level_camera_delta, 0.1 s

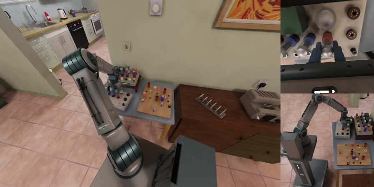R -209 650 627, 0 100 0, 94 0 -35, 26. Base. Head -67 47. Camera 772, 0 73 68, 100 0 0

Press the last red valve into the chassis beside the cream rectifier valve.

R500512500500500499474 B500500500 E500500
